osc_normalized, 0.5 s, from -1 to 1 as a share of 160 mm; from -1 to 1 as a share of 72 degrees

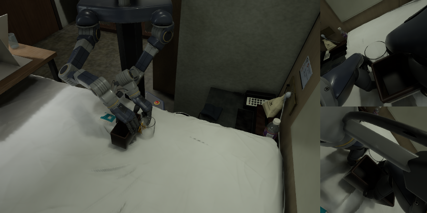R 604 22 712, 5 -10 -99, 29 95 -8, 71, tips 21 5 124, 20 92 125, 4 91 126, -13 89 122, -28 95 107. L 540 94 677, 24 -10 -97, -38 -92 0, 25, tips 15 -19 124, 15 -75 125, 6 -44 74, -10 -40 66, -22 -39 60. Base. Camera 1294 149 1481, -73 3 -68, 3 100 1

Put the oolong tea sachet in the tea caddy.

[0.000, 0.000, 0.000, 0.000, 0.000, 0.000, -0.18, 0.000, 0.000, 0.000, 0.000, 0.000, 0.000, 0.000, 0.000, 0.000, 0.000, 0.000, 0.000, 0.000, 0.000, 0.000, 0.001, 0.000, -0.011, 0.000, 0.000, 0.000, 0.61, 0.001, -0.032, -0.002, -0.002, 0.025, -0.001, 0.000, 0.000, 0.000, 0.000, 0.000, 0.000, 0.000, 0.000, 0.000, 0.000, 0.000, 0.000]
